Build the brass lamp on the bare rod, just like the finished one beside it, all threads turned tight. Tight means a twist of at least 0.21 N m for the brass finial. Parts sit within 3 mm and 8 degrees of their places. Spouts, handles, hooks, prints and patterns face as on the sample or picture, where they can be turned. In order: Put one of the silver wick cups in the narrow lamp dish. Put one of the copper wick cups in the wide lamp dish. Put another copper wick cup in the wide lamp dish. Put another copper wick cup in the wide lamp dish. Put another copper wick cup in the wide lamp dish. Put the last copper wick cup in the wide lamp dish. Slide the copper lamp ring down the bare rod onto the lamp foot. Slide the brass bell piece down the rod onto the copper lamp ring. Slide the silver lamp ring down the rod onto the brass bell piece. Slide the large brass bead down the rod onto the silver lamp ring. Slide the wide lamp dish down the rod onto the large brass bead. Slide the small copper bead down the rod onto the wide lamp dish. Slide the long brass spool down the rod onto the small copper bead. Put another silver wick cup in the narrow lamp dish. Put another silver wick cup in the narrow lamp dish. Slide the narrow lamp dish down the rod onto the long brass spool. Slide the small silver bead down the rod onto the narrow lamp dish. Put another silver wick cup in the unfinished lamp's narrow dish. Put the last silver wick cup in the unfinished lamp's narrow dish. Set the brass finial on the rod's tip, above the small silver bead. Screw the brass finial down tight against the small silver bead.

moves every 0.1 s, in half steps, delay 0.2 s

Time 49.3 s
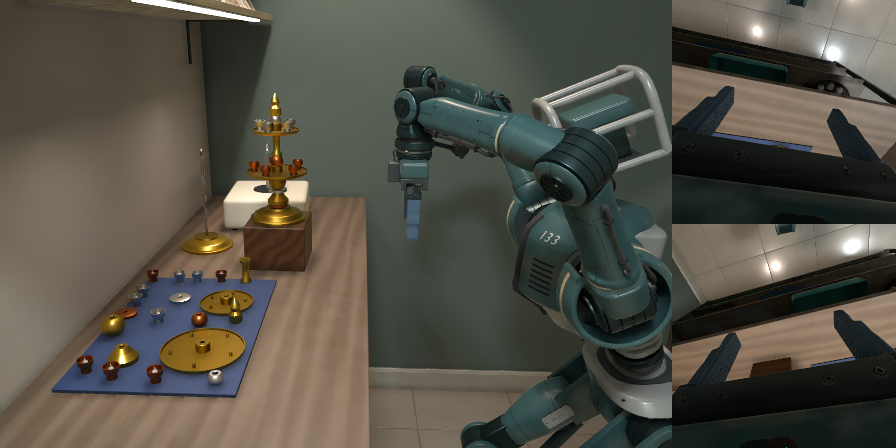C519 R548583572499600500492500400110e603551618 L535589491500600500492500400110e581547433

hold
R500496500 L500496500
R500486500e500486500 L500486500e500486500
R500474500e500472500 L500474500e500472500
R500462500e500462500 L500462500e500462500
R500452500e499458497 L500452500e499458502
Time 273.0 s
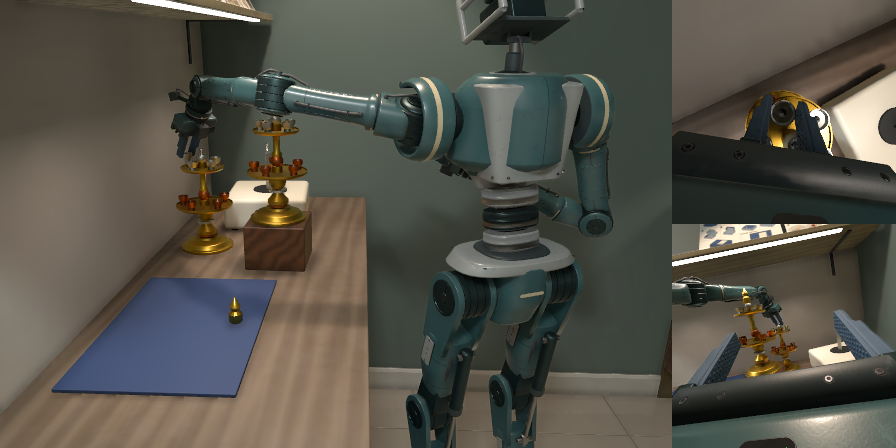C519 R555574630409463517518500598110e675621608 L395584637462587532565500576028e467536564

L500504500
L500512500
L500518500
L498518499
L500512500
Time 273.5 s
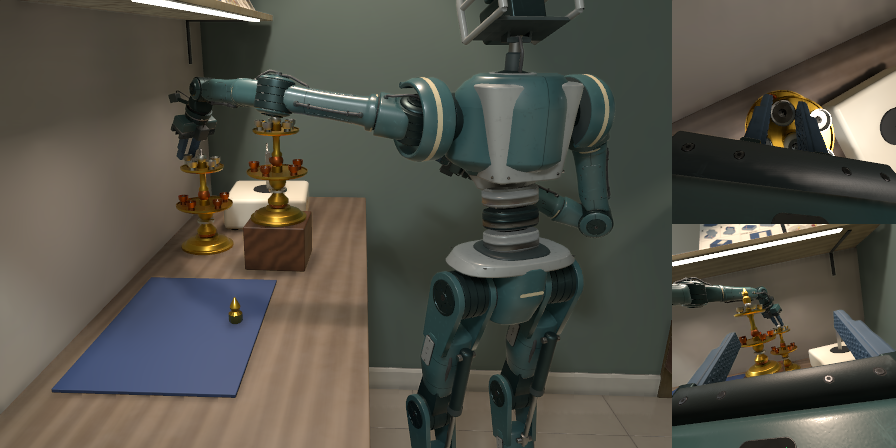C519 R555574630409463517518500598110e675621608 L395586637462587532565500576028e467536564

hold
hold
hold
L498502499500500500510
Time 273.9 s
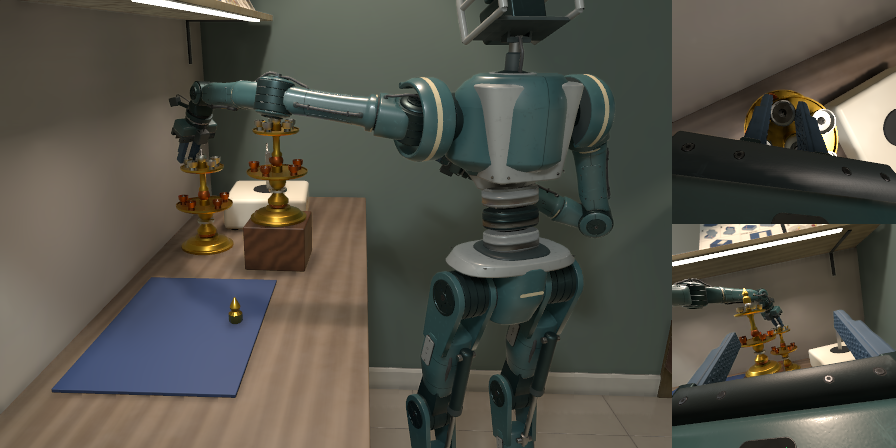C519 R555574630409463517518500598110e675621608 L395588637462587532565500576028e467537564

hold
L500500500
hold
L500498500
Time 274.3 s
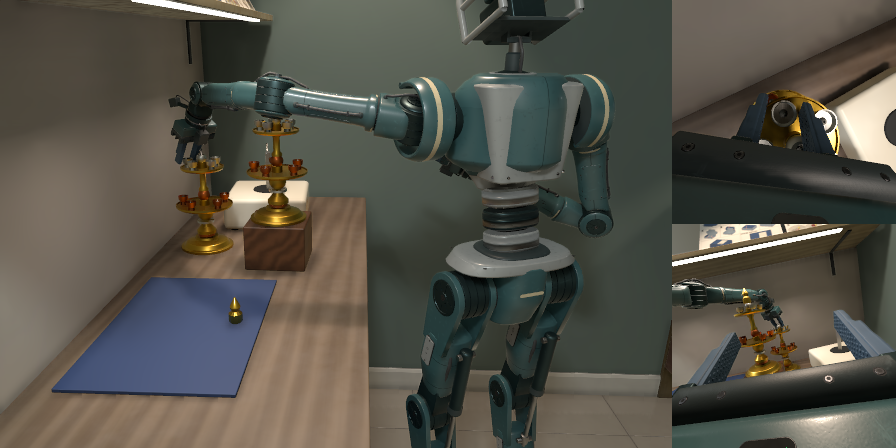C519 R555574630409463517518500598110e675621608 L395588637462587532565500576038e467537564

L500492500
L500480500
L499466491
L500458478
L500468452
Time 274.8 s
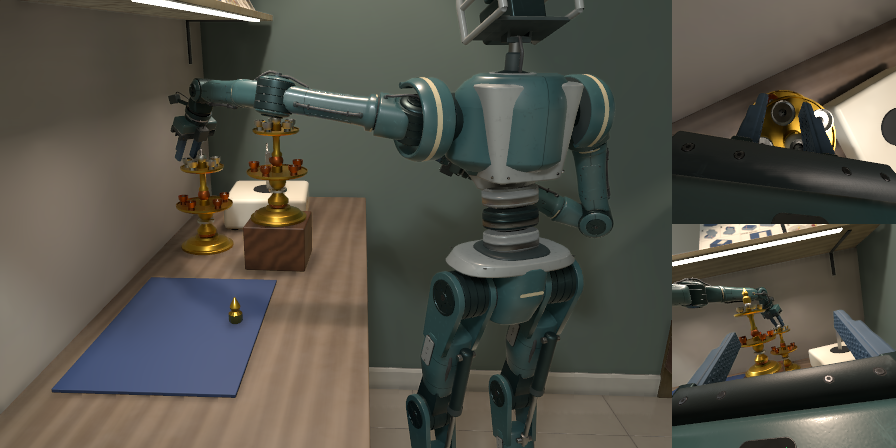C519 R555574630409463517518500598110e675621608 L395585637462587532565500576038e467537564

L497484428
L494494413
L494494413
L497494423
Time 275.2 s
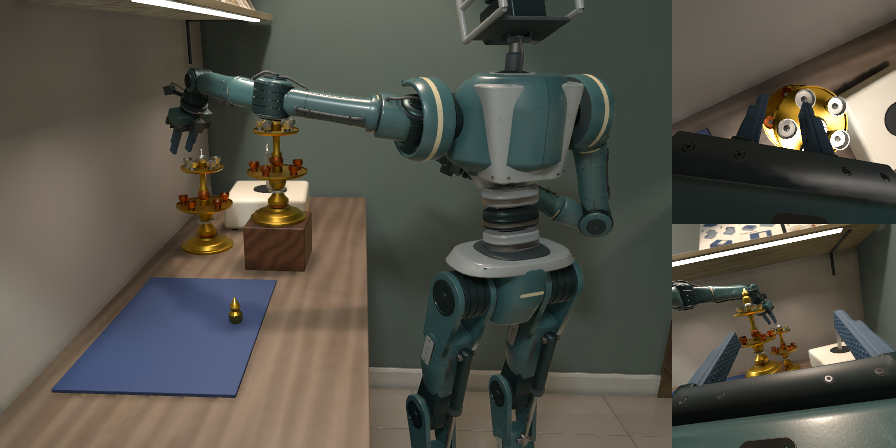C519 R555574630409463517518500598110e675621609 L394579622462586532564500577038e467538550

L498496436
L498498456
L498498473
L501500487
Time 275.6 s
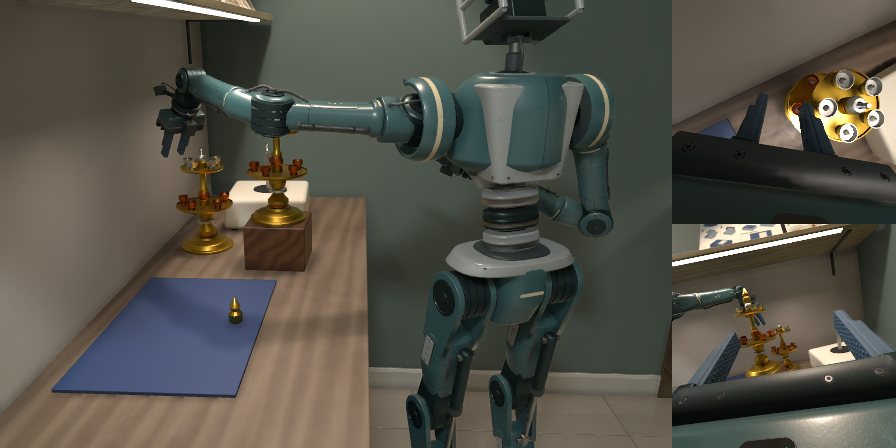C519 R555574630409463517518500598110e675621609 L393578609462586533564500576038e467543541

hold
L500500500
hold
hold
L500502500
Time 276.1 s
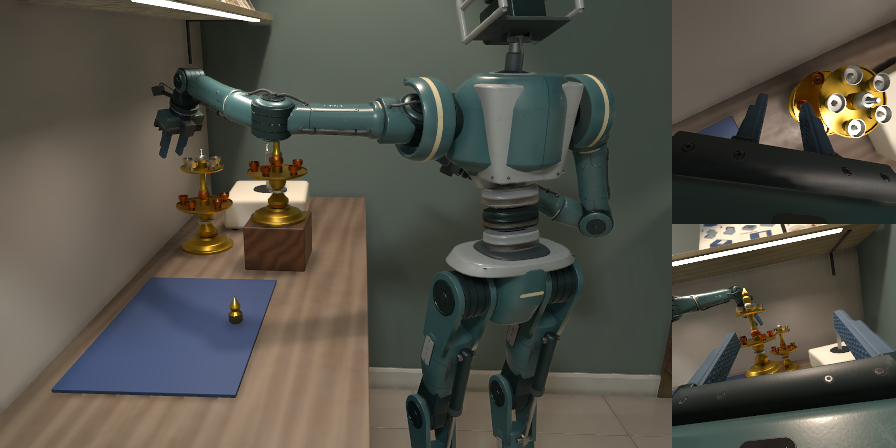C519 R555574630409463517518500598110e675621608 L393578607462587532564500576038e468545538

L502508501499500497500
L506514500500502496500
L508522501500502496500
L511530500500502494500
L513536499501504492500
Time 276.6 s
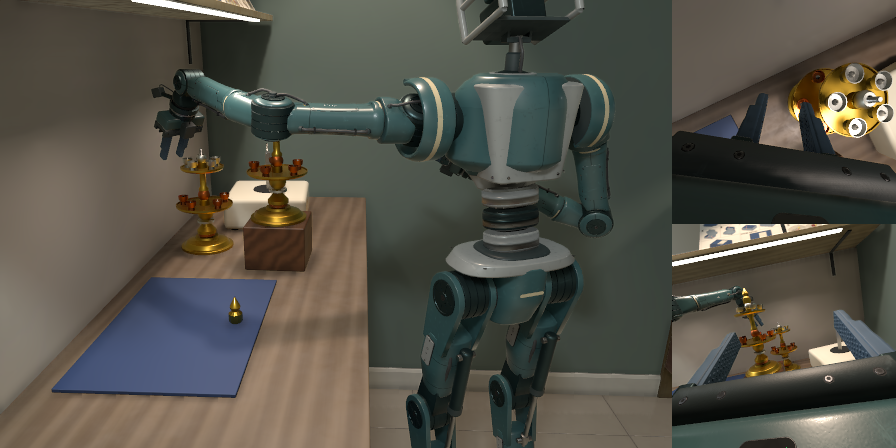C519 R555574630409463517518500598110e675621608 L394579607463587532565499576038e468545538

L517542496499504491500
L521548496500504489500
L524552495501504487500
L525556491501504487500
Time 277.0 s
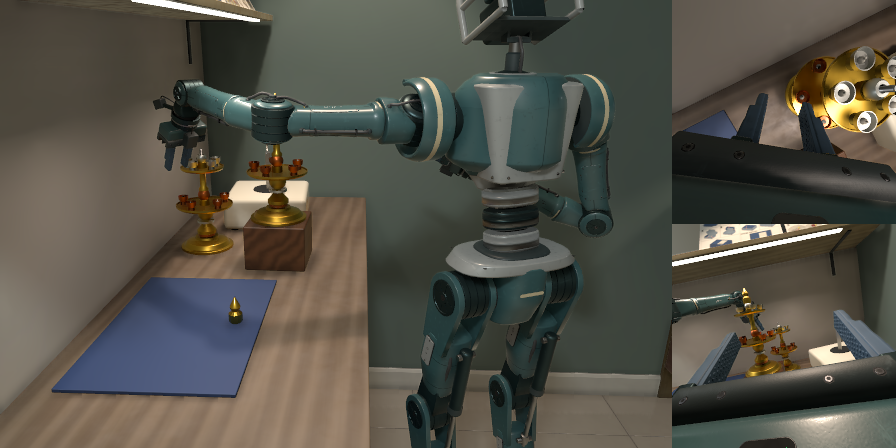C519 R555574630409463517518500598110e675621608 L397587606469589533566496575038e468547537

L529560486502502486500
L532562480500502485500
L533564477500500483500
Re499500502 L535564473500500483500e506502479
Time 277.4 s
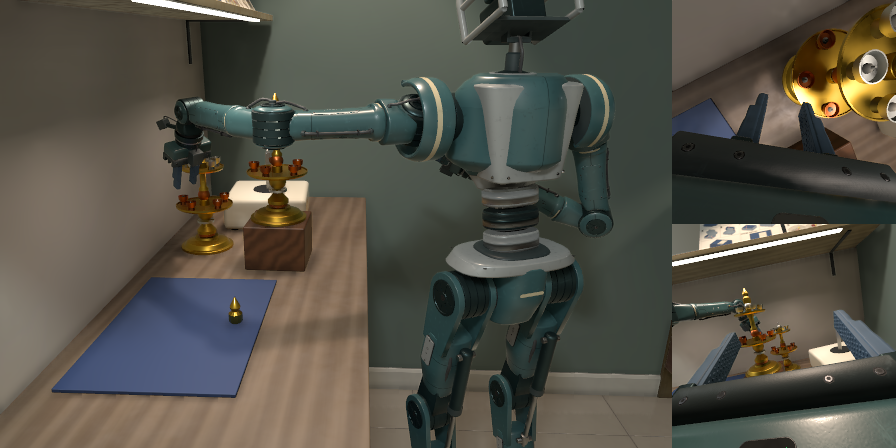C519 R555574630409463517518500598110e675621608 L403601604480592534567487573038e469550533

L536562469500498483500e507498477
L542566461501498481500e509498471
L540560456501496481500e509498473
Re501500498 L538552453500494483500e510492476
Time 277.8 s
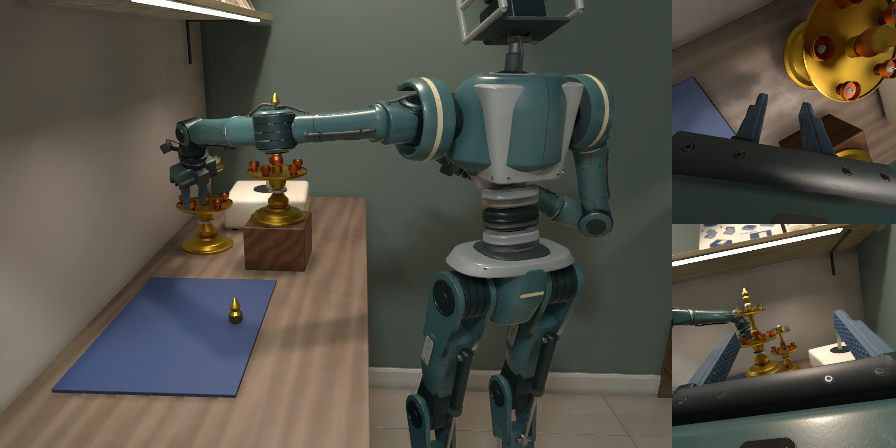C519 R555574630409463517518500598110e675621609 L410612599489593534565481573038e470550530

L537550450498492484500e508488475
Re501502498 L537544446498490484500e509484478
L535538445500490485500e513480479
L532534442497488486500e512476481
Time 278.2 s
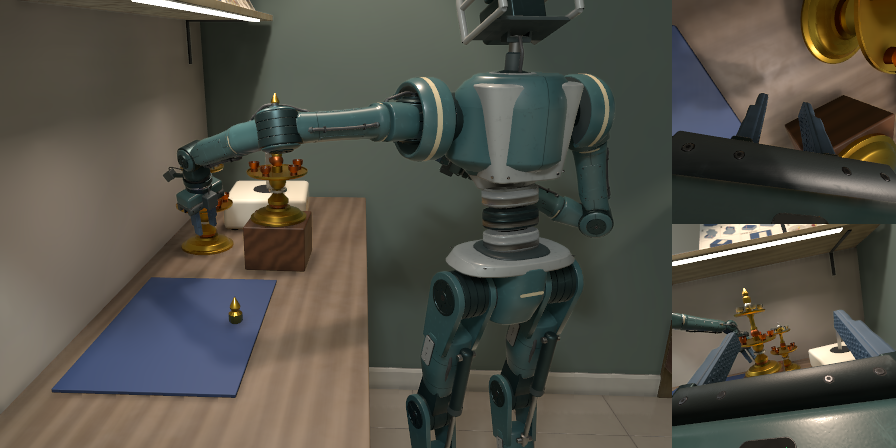C519 R555574630409463517518500598110e675621608 L418624589500594534559472576038e472549524

L530526441496486488500e508472486
L526520441496486490500e510468487
L523516443495486491500e508468490
L521512444494486493500e509462495
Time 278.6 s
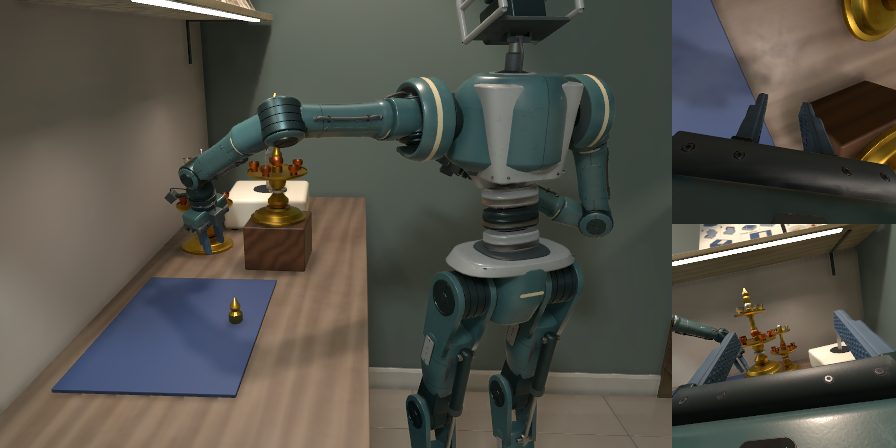C519 R555574630409463517519500598110e675621608 L425632577507594533549468581038e475544520

L518508445494486493500e507462499
L516502446493484495500e505460504
L514500450491484496500e505458509
L511498451490486498500e503460514
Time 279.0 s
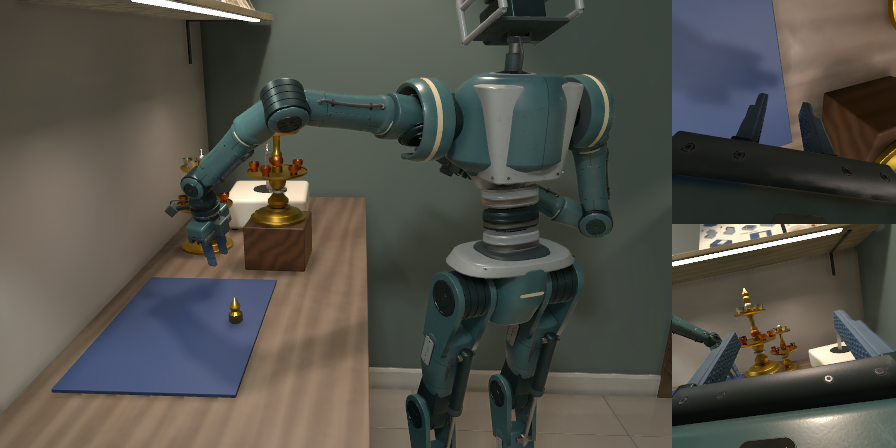C519 R555574630409463517518500598110e675621608 L430634565509595530538469587038e476536519

L509494456490486498500e501462518
L506494459490486498500e502462520
L507494462489488500500e498466525
L506494464488490502500e499466528
